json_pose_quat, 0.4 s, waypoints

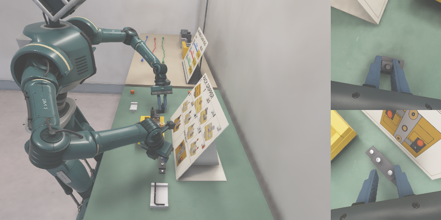R 454 -253 51, 21 37 -90, 86 -51 -1, 30. L 458 161 26, 10 -46 -88, -98 -19 -1, 17. Base. Camera 435 -957 705, 3 85 -53, 100 -1 5
{"right": {"position": [0.454, -0.253, 0.051], "rotation": [0.114, -0.849, -0.480, -0.187], "gripper": 0.030}, "left": {"position": [0.458, 0.161, 0.026], "rotation": [0.151, 0.746, -0.619, 0.193], "gripper": 0.017}, "base": [0.000, 0.000, 0.000]}

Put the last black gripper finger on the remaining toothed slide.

{"right": {"position": [0.454, -0.254, 0.051]}, "left": {"position": [0.458, 0.159, 0.051], "rotation": [0.152, 0.744, -0.622, 0.192], "gripper": 0.000}}
